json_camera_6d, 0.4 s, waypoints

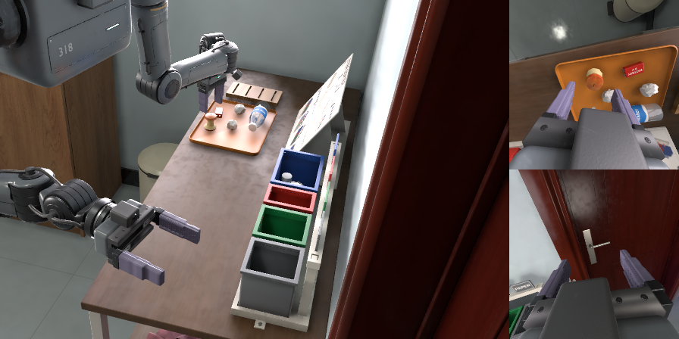R -125 133 863, 89 36 -29, -44 50 -74, 94. L -145 -219 1817, -9 80 59, 56 -45 69, 70. Base. Camera 1797, 9 -80 -59
{"right": {"position": [-0.125, 0.133, 0.863], "rotation": [0.120, -0.786, -0.606, -0.443, 0.504, -0.741], "gripper": 0.094}, "left": {"position": [-0.145, -0.219, 1.817], "rotation": [-0.821, -0.394, 0.413, 0.564, -0.450, 0.693], "gripper": 0.070}, "base": [0.000, 0.000, 0.000]}

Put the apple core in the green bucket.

{"right": {"position": [-0.125, 0.133, 0.863], "rotation": [0.120, -0.786, -0.606, -0.443, 0.504, -0.742], "gripper": 0.094}, "left": {"position": [-0.150, -0.176, 1.849], "rotation": [-0.821, -0.395, 0.413, 0.565, -0.450, 0.692], "gripper": 0.070}, "base": [0.000, 0.000, 0.000]}
